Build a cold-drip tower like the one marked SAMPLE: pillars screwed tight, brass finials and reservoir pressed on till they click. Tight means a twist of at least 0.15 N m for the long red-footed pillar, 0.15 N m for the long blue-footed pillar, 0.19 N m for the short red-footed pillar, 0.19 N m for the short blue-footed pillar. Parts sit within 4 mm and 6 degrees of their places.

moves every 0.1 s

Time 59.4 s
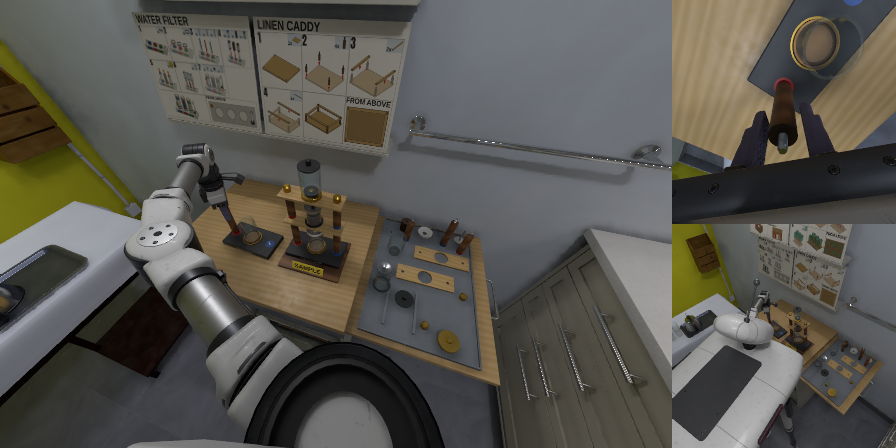C547 R405640392499600500554500416034e431576305 E504547

R500500500500443500500
R500500500500443500500
R500500500500442500500
R500500500501442499500
R500500500501443500500
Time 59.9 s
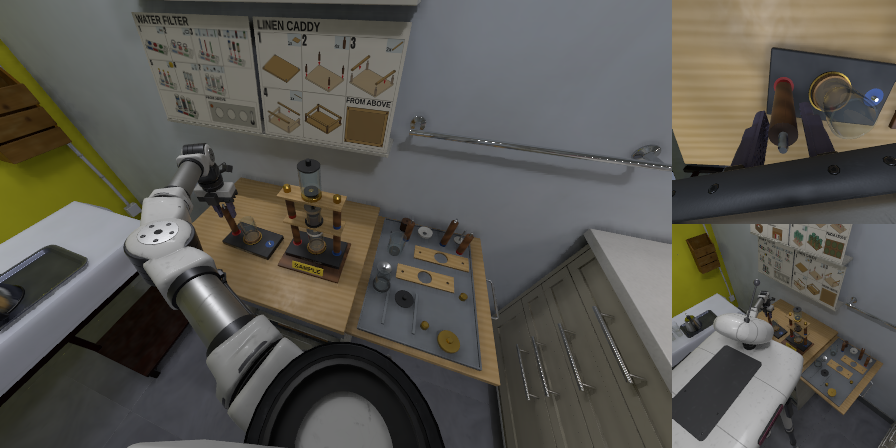C547 R405641392500600500600500508034e431576305 E504547

R500500500500443500500
R500500500500443500500
R500500500500443499500
R500500500500443499500
R500500500500443500500
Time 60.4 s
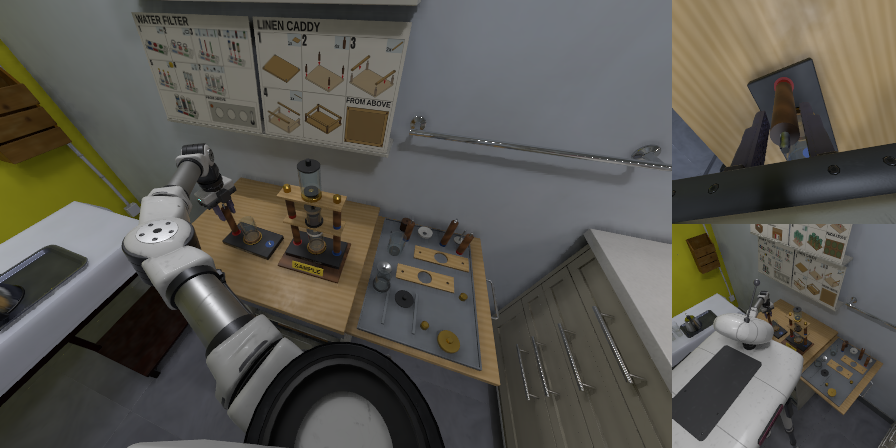C547 R405641392500600500541500591034e431575305 E504547

R500500500500443500500
R500500500500443500500
R500500500500443500500
R500500500500443499500
R500500500500443499500
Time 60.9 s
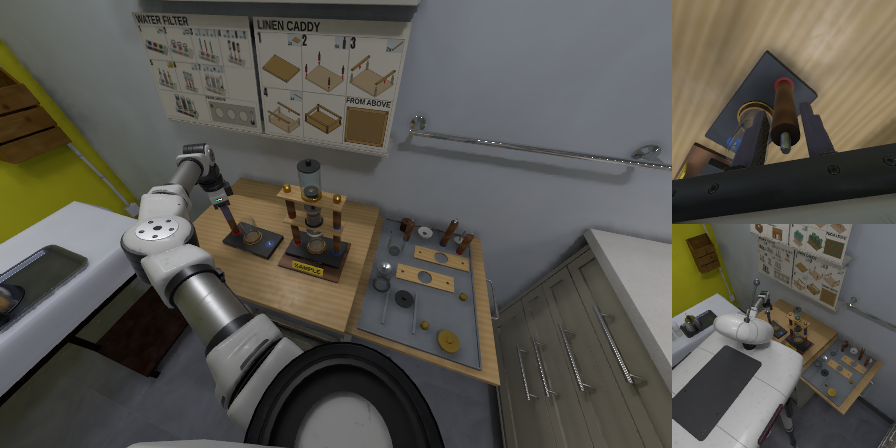C547 R405641392500600501439499579034e431574305 E504547

R500500500500443500500
R500500500500447500496
R500500500500466500500
hold
hold
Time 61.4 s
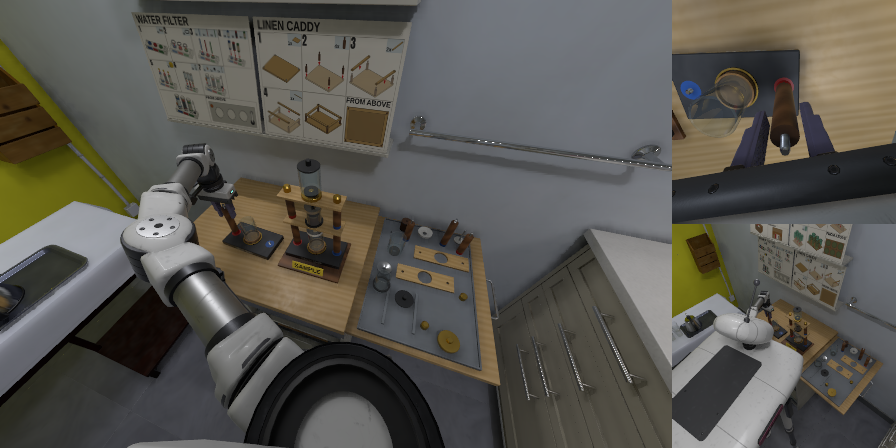C547 R405641392499600500402499518034e432573306 E504547

hold
R500500500500500499496
hold
R500500500500500500496
hold
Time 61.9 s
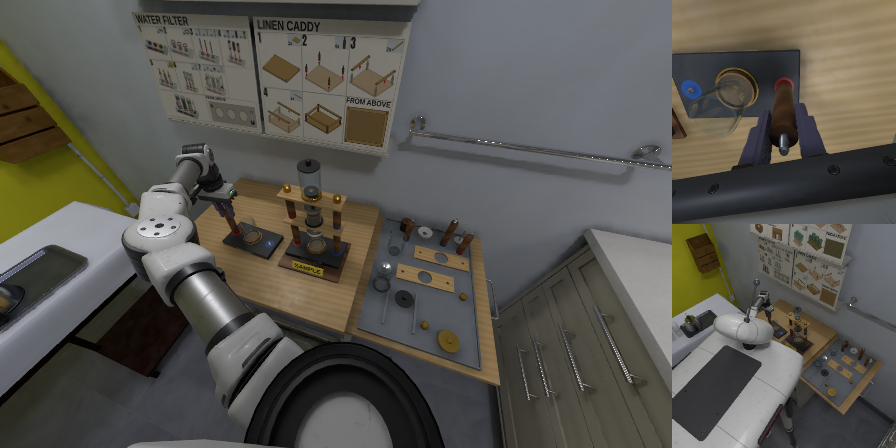C547 R405641392500600500402500518024e432573306 E504547

R500500500500500500496
hold
R500500500500500500496
R500500500500504500500
R500501500500524500500
R501503500500545501500
R501503500500555501500
